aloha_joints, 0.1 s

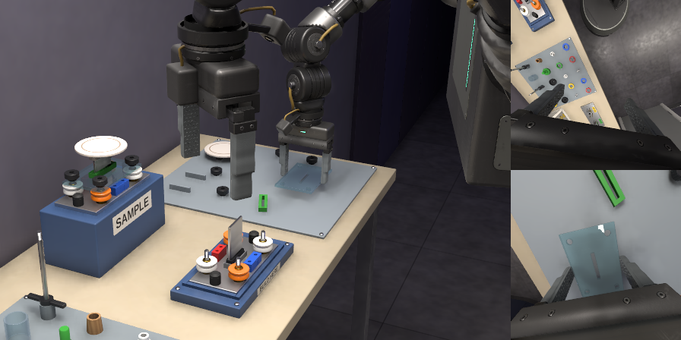R joints 81 65 -119 108 -55 -14 -125, 385 -453 34, 0 0 -100, 96 -27 0, 83. L joints 147 47 -133 123 -73 31 -166, 419 358 400, 0 0 -100, -61 79 0, 110. Torso joints 898. Camera 267 1093 728, 13 -90 -41, -99 -15 1
[2.563, 0.828, -2.316, 2.147, -1.282, 0.547, -2.899, 1.00, 1.420, 1.131, -2.084, 1.881, -0.954, -0.248, -2.181, 0.76, 0.898]

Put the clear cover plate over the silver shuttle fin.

[2.562, 0.828, -2.317, 2.145, -1.282, 0.547, -2.901, 1.00, 1.446, 1.022, -2.044, 1.960, -1.045, -0.271, -1.989, 0.67, 0.898]
